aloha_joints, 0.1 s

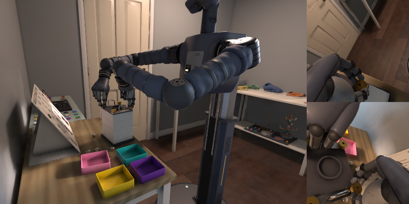R joints 74 60 -82 105 93 -51 -20, 517 -196 190, 0 0 -100, 49 87 0, 16, tips 12 31 123, 25 60 125, 7 64 125, -10 40 58, -21 41 53. L joints 66 11 -73 91 92 -75 -46, 405 -106 190, 0 0 -100, 49 87 0, 16, tips 21 -31 124, 24 -63 125, 6 -62 125, -10 -41 58, -21 -40 53. Torso joints 757. Base. Camera 649 680 437, -41 -87 -26, -91 42 3
[1.157, 0.186, -1.282, 1.595, 1.613, -1.306, -0.795, 0.17, 0.021, -0.031, 0.124, 0.024, -0.063, 0.125, 0.006, -0.062, 0.125, -0.010, -0.041, 0.058, -0.021, -0.040, 0.053, 1.293, 1.039, -1.440, 1.832, 1.616, -0.886, -0.352, 0.17, 0.012, 0.031, 0.123, 0.025, 0.060, 0.125, 0.007, 0.064, 0.125, -0.010, 0.040, 0.058, -0.021, 0.041, 0.053, 0.757, 0.000, 0.000, 0.000]

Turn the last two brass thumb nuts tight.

[1.170, 0.144, -1.279, 1.520, 1.683, -1.386, -0.967, 0.01, 0.015, -0.049, 0.118, 0.022, -0.053, 0.122, 0.006, -0.055, 0.122, -0.011, -0.042, 0.056, -0.021, -0.041, 0.051, 1.298, 1.058, -1.455, 1.888, 1.465, -0.848, -0.087, 0.01, 0.019, 0.049, 0.118, 0.023, 0.053, 0.123, 0.006, 0.052, 0.120, -0.010, 0.041, 0.057, -0.021, 0.042, 0.051, 0.757, 0.000, 0.000, 0.000]
